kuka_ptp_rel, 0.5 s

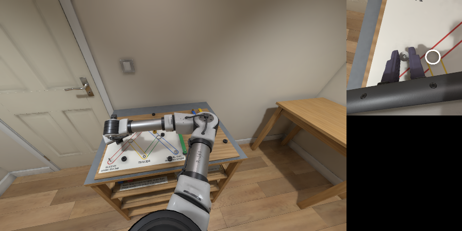R joints 36 93 -93 121 -120 70 66, 736 220 860, 51 23 -83, 42 -91 1, 17. Torso joints 569. Base. Camera 255 -14 1373, 77 -13 -62, -16 -99 0

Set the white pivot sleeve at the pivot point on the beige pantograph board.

PTP_REL {A1 -1.16, A2 0.98, A3 2.51, A4 12.71, A5 0.33, A6 4.00, A7 5.46}
GRIP(10.0)
